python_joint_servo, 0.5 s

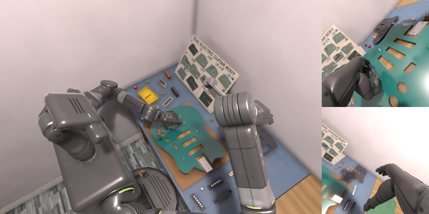R joints 106 39 -57 101 77 -111 55, 446 -182 1339, 0 0 -100, 100 0 0, 96, tips 15 -12 123, 21 106 124, 4 106 125, -13 107 122, -28 104 102. L joints 33 45 -62 129 18 -77 56, 366 121 900, 2 0 -100, -96 27 -2, 7, tips 17 -31 106, 18 -62 108, 6 -45 63, -10 -42 56, -22 -42 51. Torso joints 378. Base. Camera 126 -319 1890, 21 50 -84, 86 -51 -9
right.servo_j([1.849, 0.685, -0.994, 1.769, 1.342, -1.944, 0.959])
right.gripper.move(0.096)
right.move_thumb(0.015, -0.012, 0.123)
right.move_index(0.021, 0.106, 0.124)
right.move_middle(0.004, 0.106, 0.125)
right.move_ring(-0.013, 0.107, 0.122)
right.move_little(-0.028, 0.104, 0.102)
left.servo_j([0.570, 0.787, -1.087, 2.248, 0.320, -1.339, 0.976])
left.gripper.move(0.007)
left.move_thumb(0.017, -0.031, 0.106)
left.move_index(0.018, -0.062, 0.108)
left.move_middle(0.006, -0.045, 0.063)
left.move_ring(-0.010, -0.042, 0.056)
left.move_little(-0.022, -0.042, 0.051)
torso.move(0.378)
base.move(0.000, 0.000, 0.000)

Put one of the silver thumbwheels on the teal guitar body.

left.servo_j([0.556, 0.785, -1.096, 2.225, 0.299, -1.322, 0.970])
left.gripper.move(0.000)
left.move_thumb(0.018, -0.037, 0.103)
left.move_index(0.019, -0.054, 0.104)
left.move_ring(-0.010, -0.042, 0.057)
left.move_little(-0.021, -0.042, 0.051)
